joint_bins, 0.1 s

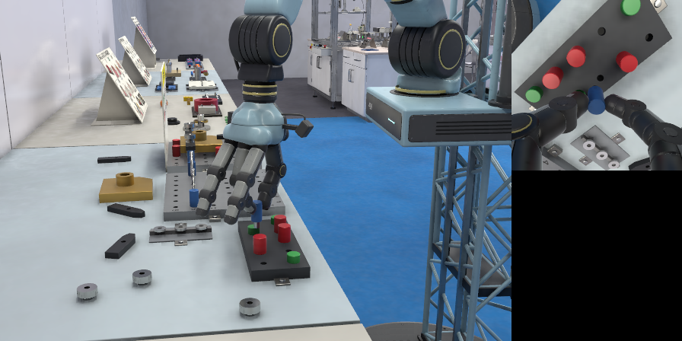R joints -36 31 11 117 -10 30 3, 483 417 97, 4 4 -100, 63 77 6, 15, tips 0 -21 175, 30 110 169, 0 18 177, -30 110 168. Torso joints 537. Base. Camera 522 1415 427, -4 -96 -27, -100 4 -1

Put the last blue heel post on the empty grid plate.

137 122 130 138 128 123 118 0 128 128 128 128 128 128 128 128 128 128 126 129 128 128 128 128
